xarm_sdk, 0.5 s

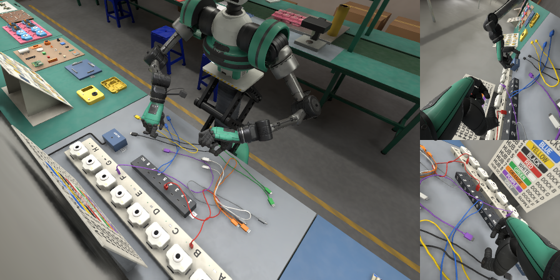R 521 35 83, -1 0 -100, 91 42 -1, 13, tips 17 27 106, 17 67 108, 7 43 74, -10 40 66, -21 39 60. L 496 281 157, 63 -22 -75, -31 81 -50, 10, tips 18 -29 106, 18 -65 108, 6 -44 74, -10 -40 66, -21 -39 60. Base. Camera 895 618 796, -52 -42 -74, -67 74 6
right.set_servo_cartesian([520.9, 35.2, 83.4, -179.3, -0.2, 115.0])
right.set_gripper_position(115)
right.move_thumb(17.1, 27.2, 106.3)
right.move_index(17.3, 67.0, 107.9)
right.move_middle(6.7, 43.4, 74.0)
right.move_ring(-9.9, 40.3, 65.8)
right.move_little(-21.4, 38.9, 59.6)
left.set_servo_cartesian([495.7, 280.5, 156.8, -146.5, 26.3, -142.8])
left.set_gripper_position(93)
left.move_thumb(17.6, -28.7, 106.3)
left.move_index(17.9, -64.8, 107.6)
left.move_middle(6.0, -43.6, 74.0)
left.move_ring(-9.8, -40.0, 66.2)
left.move_little(-21.2, -39.5, 59.6)
base.move(0.0, 0.0, 0.0)

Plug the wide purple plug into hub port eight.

right.set_servo_cartesian([528.0, 72.1, 37.8, -179.8, -0.4, 115.5])
right.set_gripper_position(113)
right.move_thumb(17.1, 27.0, 106.4)
right.move_middle(6.7, 43.4, 74.2)
right.move_ring(-10.0, 40.2, 65.4)
right.move_little(-20.8, 39.0, 58.9)
left.set_servo_cartesian([498.4, 300.8, 165.7, -137.0, 42.8, -157.6])
left.set_gripper_position(92)
left.move_thumb(17.6, -28.5, 106.4)
left.move_index(17.8, -64.9, 107.7)
left.move_middle(6.1, -43.7, 74.0)
left.move_ring(-9.9, -39.7, 65.6)
left.move_little(-21.4, -39.5, 59.3)
base.move(-0.2, -0.2, 0.0)
